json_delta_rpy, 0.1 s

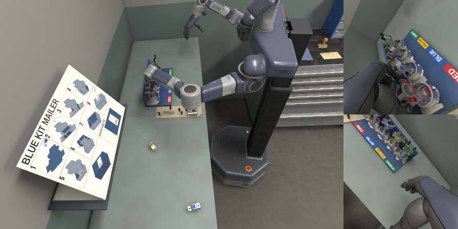R 421 -367 242, -23 -11 -97, 87 41 -26, 96, tips 15 -12 123, 21 106 124, 4 106 125, -13 107 122, -28 104 102. L 638 72 135, 24 4 -97, -18 98 0, 35, tips 14 -12 124, 15 -79 125, 7 -45 63, -10 -43 56, -22 -41 51. Base. Camera 233 1035 1074, 19 -61 -77, -98 -19 -9

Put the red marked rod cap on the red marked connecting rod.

{"left": {"grip": 0.21, "thumb": {"thumb_x": 0.0, "thumb_y": 3.6, "thumb_z": 0.4}, "index": {"index_x": -0.2, "index_y": -3.3, "index_z": 0.4}}}
